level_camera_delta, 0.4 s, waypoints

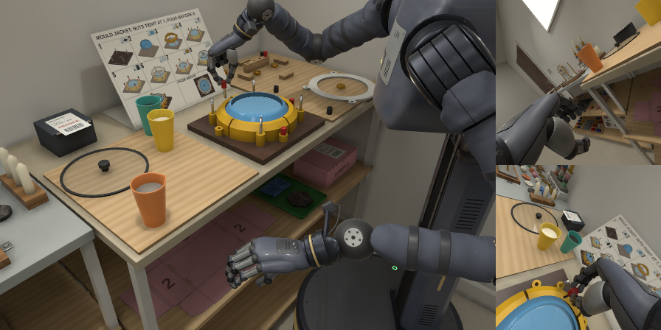R -72 436 1075, 1 100 1, -100 1 9, 7, tips 15 34 124, 24 57 126, 6 56 125, -10 43 56, -22 42 51. L -4 615 519, -50 87 1, 87 50 -2, 44, tips 15 -18 124, 21 -76 125, 4 -77 125, -12 -77 121, -27 -78 109. Base. Camera 1396, 0 56 83, 100 1 0

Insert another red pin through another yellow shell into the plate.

R489529436499483500493t501511496i498492497m500497499r500500500l501499500 L500500500500500500501t500500500i500500500m500500500r500500500l500500500 B500500500
